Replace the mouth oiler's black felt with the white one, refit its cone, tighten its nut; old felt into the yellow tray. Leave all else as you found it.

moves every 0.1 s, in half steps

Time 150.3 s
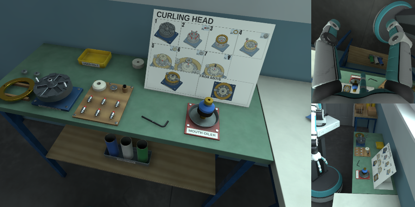C549 R538592243500600500435500576158t500410647i585472647m553573647r447573647l415472647e475448249

R498498500
B504501500
B514505500
B526509500
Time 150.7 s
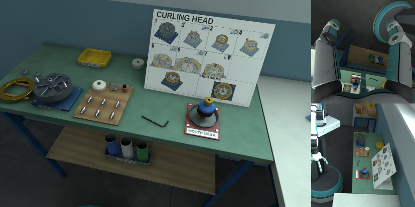C549 R539591245500600500435500576158t500410647i585472647m553573647r447573647l415472647e476448251

B532511500
B530510500
B520506500
hold
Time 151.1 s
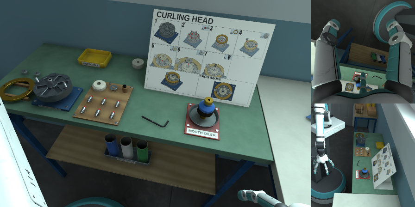C549 R546592257500600499435500576158t500410647i585472647m553573647r447573647l415472647e483448262

hold
hold
hold
hold
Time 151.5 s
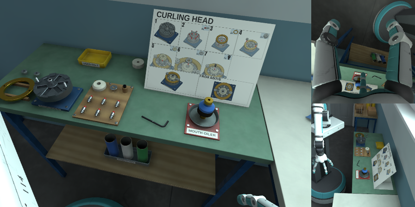C549 R545591255500600500435500576158t500410647i585472647m553573647r447573647l415472647e483448261

hold
hold
hold
R498498518500508500500t500501500i499500500m499499500r501499500l501500500
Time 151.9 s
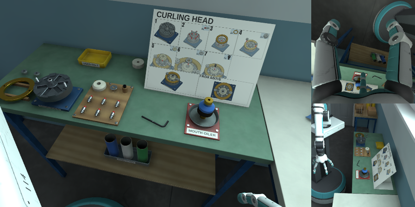C549 R545591256500600500435500576158t500410647i585472647m553573647r447573647l415472647e483448261

R499498539500518500500t500504500i496501500m497496500r503496500l504501500
R498496559500528500500t500508500i493503500m496494500r504494500l507502500
R499496572500534500500t500510500i491503500m495493500r505493500l509503500
R498496576500536500500t500510500i490503500m494492500r506492500l510503500
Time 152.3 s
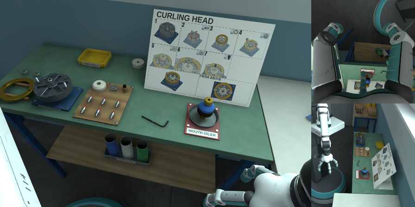C549 R546591269500600500453500588144t500420647i576475647m547565647r453565647l424475647e483448266

R498496576500538500500t500508500i490503500m494492500r506492500l510504500
R500496576500538498500t500506500i490503500m494491500r506491500l510504500
R500496576500536498500t500505500i490503500m494491500r506491500l510504500
R498496576502536500500t500506500i490503500m494491500r506491500l510503500
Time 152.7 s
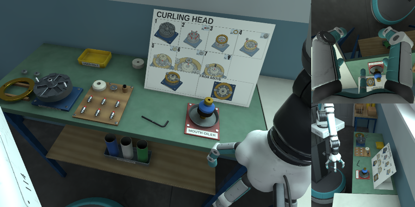C549 R546591286500600499479501598121t500429647i564479647m540554647r460554647l436480647e483448274

R498496576502538500500t500506500i490504500m494491500r507491500l510503500
R498496576502538500500t500508500i490504500m493491500r507491500l511503500
R498496576500536500500t500508500i489504500m493491500r507491500l511503500
R500496576500536500500t500509500i489503500m493491500r507491500l511503500
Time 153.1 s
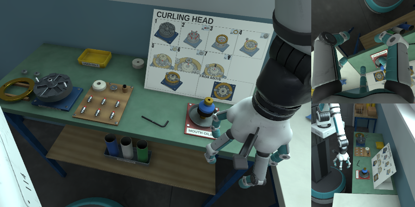C549 R546590303500600499507501600097t500438647i552483647m532544647r468544647l449483647e483450281

R500496576502538500500t500508500i489503500m493491500r507491500l511504500
R500496576502538499500t500508500i489503500m493491500r507491500l511504500
R499496574500536498500t500509500i489504500m493490500r507490500l511504500
R499496574500536500500t500510500i489504500m493490500r507490500l511504500
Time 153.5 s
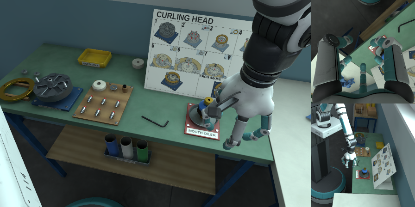C549 R546590318500600499531501595075t500448647i540487647m525534647r476534647l460487647e483452289

R500496576502538500500t500511500i489504500m493490500r507490500l511504500
R500498576502538500500t500511499i494502499m496495499r504495499l506502499
R498502576500536500500t500511499i494502499m496495499r503495499l506502499
R501504574500536500500t500511500
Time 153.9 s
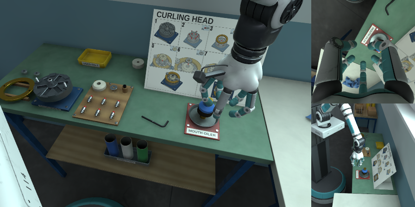C549 R547590334500600499556501583052t500461646i531490647m518526647r482526647l470490647e484456297

R501506574502538499500t500503500i498500500m499499500r501499500l502500500
R499510572502538499500t500510496i483505493m490486493r511486493l517505493
R499518572502536500500t500502500i499500500m500499500r501500500l501500500
R499532564500536500500t500503501m502502501r498502501
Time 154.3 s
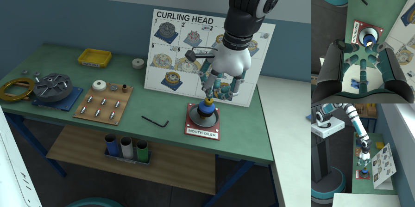C549 R547593353500600499579501561035t500470645i522493644m514519644r487519644l478493644e486462305

R502542554500536500500t500501500i499500500m500500501r500499500l500500501
R500544533502530499500t500515493i480507489m488483489r512483489l520507489
R499540512502524499500t500500501i503499501m502502501r498502501l497499501
R498522500
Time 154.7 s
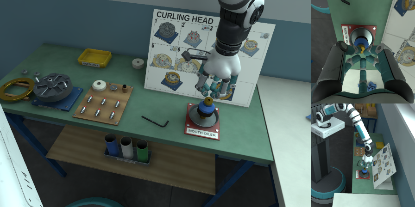C549 R547603359500600499590500544025t500476644i518494643m511515643r489515643l482494643e489470311

hold
hold
Rm501502501
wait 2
R499498496
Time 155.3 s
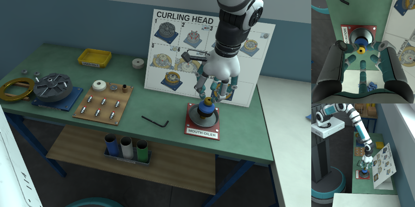C549 R547603359500600500590500544042t500471647i528491646m517523647r483523646l473491646e489470312

R499498494
hold
hold
hold
R497502493500512500500
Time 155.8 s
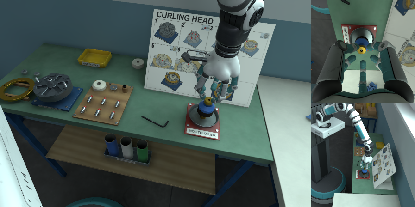C549 R547603359500600500590500544042t500471647i528491646m517523647r483523646l473491646e489470311

R496508489500524500500
R498512489500528500500
R499516494500528500500
R499516498500528500500
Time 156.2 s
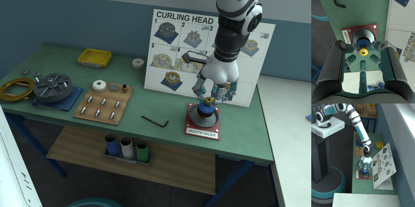C549 R547606357500600500597500526042t500471647i528491646m517523647r483523646l473491646e490471311

R499516498500528500500
R500516498500528500500
R500516498500532500500
R499508498500556500500
